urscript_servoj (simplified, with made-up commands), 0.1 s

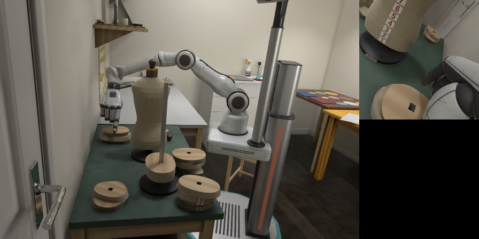R joints -5 51 61 7 98 -145, 688 180 91, 0 1 -100, -34 94 1, 91, tips 21 -10 177, 21 143 178, 9 61 105, -14 57 94, -30 56 85. Torso joints 445. Base. Camera 102 1449 608, 17 -93 -32, -97 -21 8
servoj([-0.0834, 0.8909, 1.0607, 0.1216, 1.7082, -2.5359])
rq_move(84)
set_thumb([0.021, -0.010, 0.177])
set_index([0.021, 0.143, 0.178])
set_middle([0.009, 0.061, 0.105])
set_ring([-0.014, 0.057, 0.094])
set_little([-0.030, 0.056, 0.085])
set_torso([0.445])
set_base([0.000, 0.000, 0.0000])

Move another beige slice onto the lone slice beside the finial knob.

servoj([-0.0853, 0.8958, 1.0668, 0.1278, 1.6944, -2.5349])
rq_move(87)
set_thumb([0.021, -0.009, 0.177])
set_index([0.021, 0.140, 0.178])
set_middle([0.009, 0.062, 0.105])
set_ring([-0.014, 0.058, 0.094])
set_base([0.000, 0.000, 0.0001])
